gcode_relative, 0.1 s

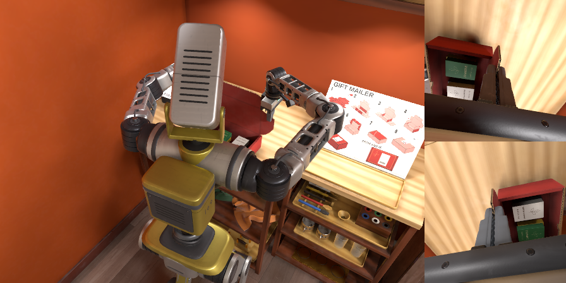R 530 -74 195, 8 4 -100, -98 17 -7, 2. L 582 220 195, 6 -6 -100, 98 -17 7, 2. Base. Camera -528 -335 1036, 66 33 -67, 44 -90 -2

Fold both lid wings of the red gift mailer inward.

T1 G91 G1 X0.0 Y0.0 Z0.0 A0.0 B0.0 C0.0 S0.0
T2 G91 G1 X-0.3 Y0.3 Z0.0 A0.0 B0.0 C0.0 S0.3
